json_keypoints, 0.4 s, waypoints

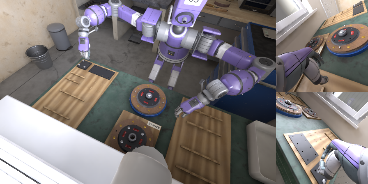R 378 -520 83, 0 0 -100, 92 38 0, 1, tips 18 34 106, 19 57 108, 6 44 67, -10 42 60. L 522 187 73, 0 0 -100, -69 72 0, 43, tips 14 -18 124, 23 -75 126, 6 -76 126, -10 -40 66. Base. Camera 960 51 730, -57 -17 -80, -39 92 7
{"right": {"points": [378.0, -520.0, 203.2, 368.6, -524.1, 83.2, 388.1, -516.0, 83.3], "thumb": [17.7, 34.2, 106.1], "index": [18.8, 56.6, 107.7], "middle": [6.3, 44.1, 66.8], "ring": [-9.9, 41.5, 59.7]}, "left": {"points": [521.6, 187.0, 192.5, 499.9, 210.0, 72.6, 543.3, 164.9, 72.4], "thumb": [14.4, -18.0, 124.3], "index": [23.3, -75.4, 125.6], "middle": [6.3, -75.9, 125.7], "ring": [-10.1, -40.3, 66.0]}, "base": [0.0, 0.0, 0.000]}

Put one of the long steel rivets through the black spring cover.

{"right": {"points": [401.2, -363.0, 220.7, 390.5, -365.2, 100.8, 409.8, -359.8, 100.7], "thumb": [17.7, 37.0, 104.4], "index": [19.5, 52.8, 105.7], "middle": [6.3, 43.7, 67.2], "ring": [-9.9, 40.8, 60.2]}, "left": {"points": [521.7, 187.5, 192.4, 499.8, 210.7, 72.5, 543.6, 165.2, 72.4], "thumb": [14.5, -18.3, 124.3], "index": [23.3, -76.0, 125.6], "ring": [-10.1, -40.3, 66.1]}, "base": [-0.1, 0.0, 0.000]}
